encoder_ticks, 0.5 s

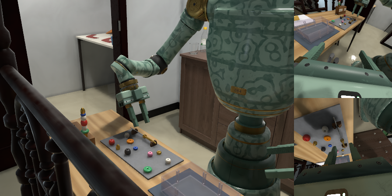R joints 19 33 -14 103 98 -110 -23, 430 -221 72, 6 50 -87, -99 12 0, 39. L joints -11 46 -10 106 128 -58 106, 355 212 75, 32 -87 -37, -94 -34 -2, 110. Torso joints 354. Base. Camera 1014 400 497, -66 -66 -36, -71 71 -1
2262,2420,1884,3220,3166,791,1781,39,1918,2575,1939,3255,3499,1387,3258,110,354,0,0,2048

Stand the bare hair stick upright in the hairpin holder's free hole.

2246,2391,1898,3190,3132,804,1730,20,1917,2576,1939,3257,3500,1388,3259,110,353,0,0,2048
